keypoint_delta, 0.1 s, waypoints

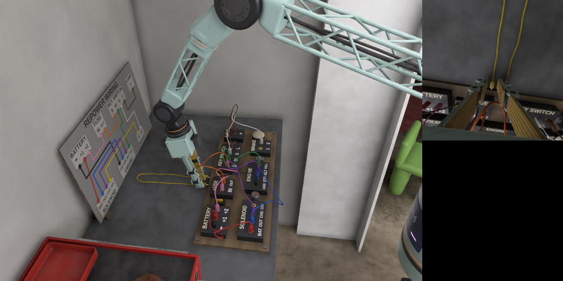R -102 992 1043, 23 97 -3, 15 0 99, 29. Base. Camera 1027, -3 61 79, 100 6 0

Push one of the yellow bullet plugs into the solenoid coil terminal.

R501507499499501500500501500 B500500500
